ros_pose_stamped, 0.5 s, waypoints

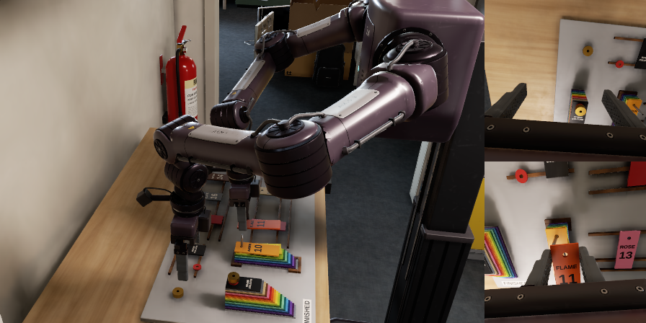R 380 36 864, -10 9 -99, 2 -100 -9, 39. L 466 267 934, 0 0 -100, 2 -100 0, 110. Base. Camera 262 1047 1632, 11 -86 -50, -99 -14 3
right_pose: {position: {x: 0.3795, y: 0.0363, z: 0.8641}, orientation: {x: -0.998, y: -0.010, z: 0.048, w: 0.044}}
right_gripper: {position: 0.0391}
left_pose: {position: {x: 0.4665, y: 0.2672, z: 0.9343}, orientation: {x: 1.000, y: 0.011, z: 0.001, w: 0.001}}
left_gripper: {position: 0.1100}
base: {forward: 0.0000, left: 0.0000, turn_left: 0.000}

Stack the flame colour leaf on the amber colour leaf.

right_pose: {position: {x: 0.3806, y: 0.0578, z: 0.8497}, orientation: {x: -0.998, y: -0.010, z: 0.049, w: 0.049}}
right_gripper: {position: 0.0332}
left_pose: {position: {x: 0.4664, y: 0.2666, z: 0.9344}, orientation: {x: 1.000, y: 0.011, z: 0.001, w: 0.001}}
